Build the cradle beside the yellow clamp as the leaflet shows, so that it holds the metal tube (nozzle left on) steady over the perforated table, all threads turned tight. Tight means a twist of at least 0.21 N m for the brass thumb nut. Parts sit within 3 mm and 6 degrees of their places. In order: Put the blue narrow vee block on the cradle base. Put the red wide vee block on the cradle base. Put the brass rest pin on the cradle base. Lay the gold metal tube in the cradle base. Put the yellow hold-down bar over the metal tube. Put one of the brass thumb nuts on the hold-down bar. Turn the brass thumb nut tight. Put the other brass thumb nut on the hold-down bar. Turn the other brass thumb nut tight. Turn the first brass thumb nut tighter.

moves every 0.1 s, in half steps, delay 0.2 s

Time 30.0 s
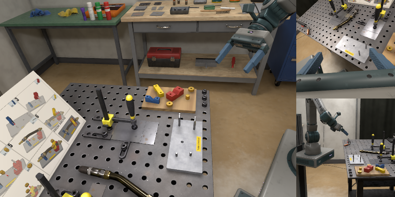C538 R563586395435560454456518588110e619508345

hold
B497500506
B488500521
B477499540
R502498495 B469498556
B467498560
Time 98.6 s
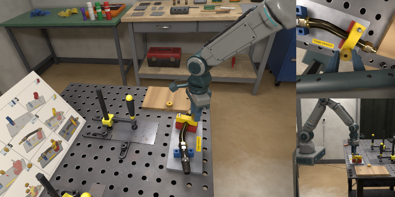C538 R538637390500600500491500600027e590521347

R499508497497604501500e451518443
R501510498498584499500e433530424
R502510496498568499500e418546409
R501510498499560497500e405568399
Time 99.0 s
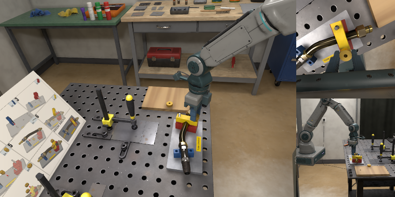C538 R538637390500600500558500581027e584523339

R499508497499540497500e427560424
R497508497500518500500e463534464
hold
hold
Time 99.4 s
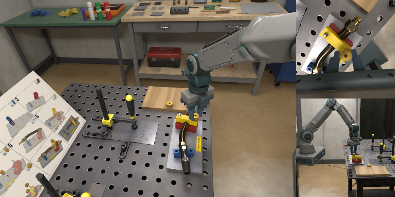C538 R538637391500600500590500544027e569533322

R497508497500500500515
R499506497
R501500498500496500500e494506493
R504492502500462500500e500500496
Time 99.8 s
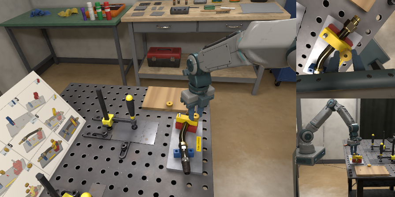C538 R538637391500600500591500542027e568534320

R502494501500420500500e512486512
R500496500500394500500
R502498501500386500500
R500498500502384501500e539468541
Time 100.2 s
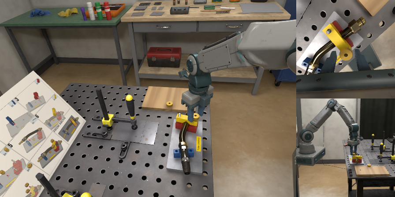C538 R538637390500600500576500565042e568533320

R500498500502384501500
R500496500500386500500
R500498500500386500500
R499500502500386500500
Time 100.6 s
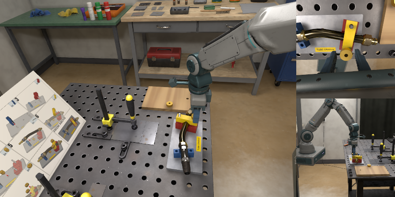C538 R538637390500600501503499600042e576527328

R502500501500386500500
R500500500500386500500
R500500500502384501500
R500500500502384501500
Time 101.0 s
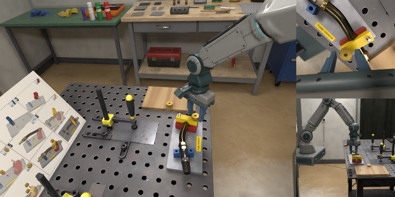C538 R538637390501600500429500570042e581524335

R500500500500386500500
R500500500500386500500
R500500500500386500500
R500500500500386500500
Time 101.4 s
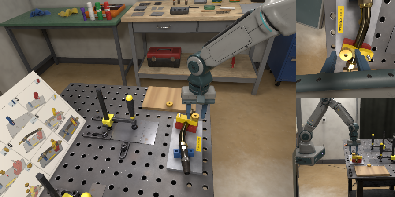C538 R538637390500600500400500494042e586522341

R500500500503386499500
R500500500503386499500
R500498500500384500500
R500498500500384500500
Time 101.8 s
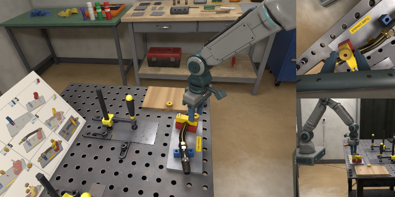C538 R538637390500600500436500423042e590521346

R500500500500386500500
R500502500500386500500
R500502500501386498500
R502500501503386499500
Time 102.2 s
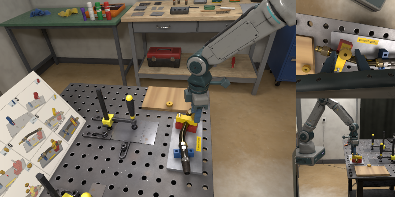C538 R538637390500600500504500400042e593520350

R500500500502386501500
R500500500500384500500
R500502500500384500500
R500502500500386500500e512504518
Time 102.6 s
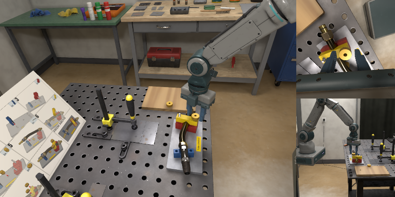C538 R538637390500600500582500443042e596521355

R500502500500386500500
R500502500501386498500
R500502500502388501478
R500500500500416500500
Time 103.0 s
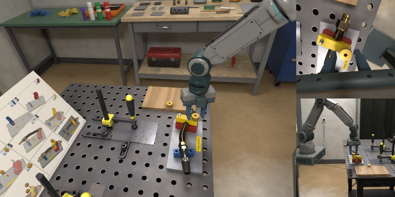C538 R538637390500600500599500512042e599521360

R500500500500456500500
R500500500500516500500
R500500500500572500500
R500500500500602500500
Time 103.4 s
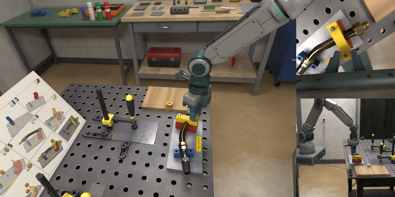C538 R538637390500600500568500573028e601522364

R500500500499610502490
R500500500499610502500
R500500500499610502500
R500500500499608502500
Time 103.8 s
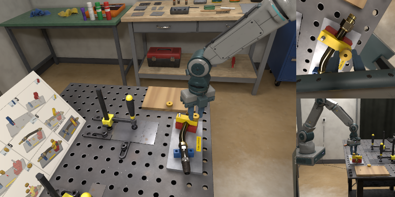C538 R538637390500600500598500520028e599522360

R500498500499608502500
R500498500499610502500
R500498500499610502500
R500498500500610500500
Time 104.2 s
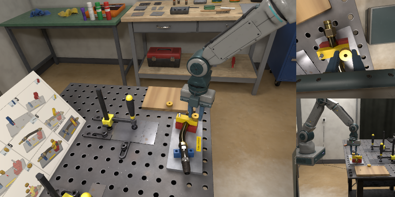C538 R538637390501600500583499445028e596521355

R500498500500610500500
R500498500499608502500
R500498500499608502500
R500498500500610500500e482502472
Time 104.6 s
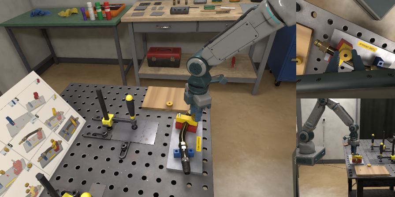C538 R538637390500600500529500404028e593521351

R501498498498610499500
R501498498497608501500
R501498498497608501500
R501498498497610501500
